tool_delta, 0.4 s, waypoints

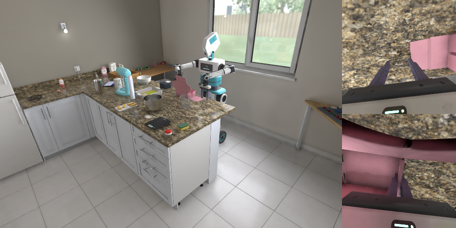R 70 945 2524, -1 100 0, -67 0 74, 9. L 351 931 2217, -2 100 3, -68 -4 74, 66. Base. Camera 975, -2 45 89, 100 5 0

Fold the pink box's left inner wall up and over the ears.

R500500500500500500499 L501497504502500501500 B500500500
